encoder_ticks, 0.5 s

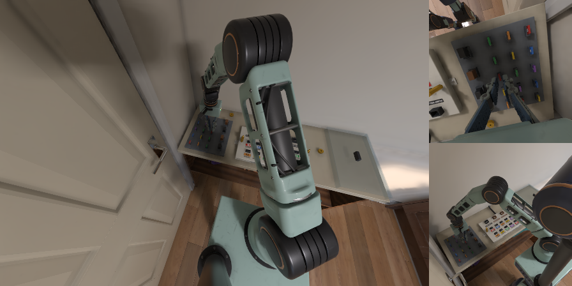R joints -36 46 0 91 1 43 33, 473 318 65, 0 0 -100, -3 100 0, 14. Torso joints 439. Base. Camera -13 155 702, 52 15 -84, 28 -96 0
1640,2572,2043,3086,2057,2536,2428,14,439,0,0,2048

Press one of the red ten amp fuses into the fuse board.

1640,2576,2043,3089,2057,2527,2428,14,439,0,0,2048
